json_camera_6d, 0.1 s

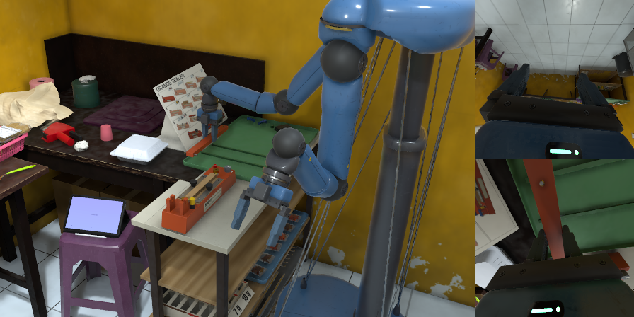R -115 -87 2050, -2 89 45, 90 21 -38, 31. L 38 172 1161, -37 93 -3, 78 29 -55, 94. Base. Camera 932, 2 -89 -45
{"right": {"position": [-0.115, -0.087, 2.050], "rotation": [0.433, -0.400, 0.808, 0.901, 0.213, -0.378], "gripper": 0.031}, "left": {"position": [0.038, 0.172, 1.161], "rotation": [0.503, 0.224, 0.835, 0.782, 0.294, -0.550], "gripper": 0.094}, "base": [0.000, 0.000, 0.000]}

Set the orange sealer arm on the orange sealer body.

{"right": {"position": [-0.116, -0.076, 1.996], "rotation": [0.434, -0.397, 0.809, 0.901, 0.207, -0.381], "gripper": 0.000}, "left": {"position": [0.038, 0.173, 1.160], "rotation": [0.503, 0.224, 0.835, 0.781, 0.295, -0.550], "gripper": 0.094}, "base": [0.000, 0.000, 0.000]}
